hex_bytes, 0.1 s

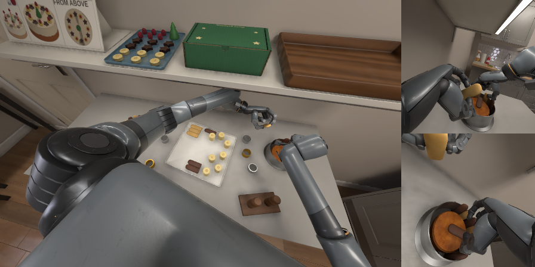R 431 575 290, 16 98 -7, 54 -3 84, 18, tips 18 22 108, 26 71 109, 6 44 75, -13 40 67. L 316 508 382, 44 51 -74, -90 30 -32, 12, tips 17 -25 108, 26 -65 109, 6 -44 71, -13 -40 63. Base. Head 30 56. Camera 660, 0 83 56, 100 0 0

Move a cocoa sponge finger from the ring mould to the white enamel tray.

804801814800800800CE8800800800800800800800800800800800800800800800800800800E3F800800800800800800800800800800800800800800800800800
